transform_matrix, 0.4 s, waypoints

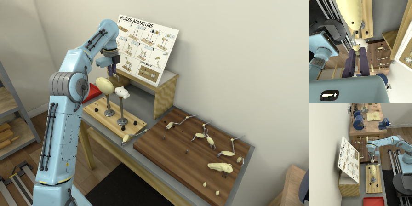R 568 285 282, 0 -7 -100, 100 0 0, 12. Base. Camera 65 -343 714, 64 46 -61, 62 -78 6
matrix: 0.000 1.000 -0.001 0.568 0.998 0.000 -0.068 0.285 -0.068 -0.001 -0.998 0.282; gripper: 0.012
base: 0.000 0.000 0.000

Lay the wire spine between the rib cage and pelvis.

matrix: 0.000 1.000 -0.002 0.564 0.998 0.000 -0.065 0.296 -0.065 -0.002 -0.998 0.266; gripper: 0.000
